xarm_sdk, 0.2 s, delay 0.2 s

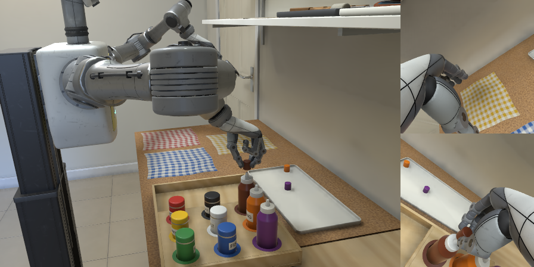R 464 -280 189, 5 -2 -100, 100 -7 5, 11, tips 17 38 134, 27 65 135, 7 66 135, -12 47 60. L 514 291 373, 0 0 -100, -100 0 0, 104, tips 9 10 133, 25 -112 135, 7 -113 135, -11 -113 131. Base. Camera 135 -1095 568, 23 92 -32, 97 -26 -4
right.set_servo_cartesian([463.5, -279.6, 188.7, 176.9, 0.7, 85.7])
right.set_gripper_position(89)
right.move_thumb(16.6, 38.4, 133.7)
right.move_index(26.5, 65.3, 135.0)
right.move_middle(6.6, 65.8, 134.8)
right.move_ring(-11.6, 47.1, 59.9)
left.set_servo_cartesian([513.6, 291.1, 372.5, 179.9, 0.0, -90.0])
left.set_gripper_position(850)
left.move_thumb(8.8, 9.9, 133.1)
left.move_index(24.9, -112.5, 134.8)
left.move_middle(6.5, -112.6, 135.3)
left.move_ring(-11.4, -113.1, 131.3)
base.move(0.0, 0.0, 0.0)

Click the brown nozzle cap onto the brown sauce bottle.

right.set_servo_cartesian([462.5, -280.7, 182.7, 171.4, 2.2, 85.7])
right.set_gripper_position(0)
right.move_thumb(16.7, 62.8, 124.5)
right.move_index(23.6, 52.2, 130.1)
right.move_middle(6.2, 52.9, 129.0)
right.move_ring(-11.1, 46.5, 60.0)
left.set_servo_cartesian([513.4, 291.1, 372.6, 179.9, -0.1, -90.0])
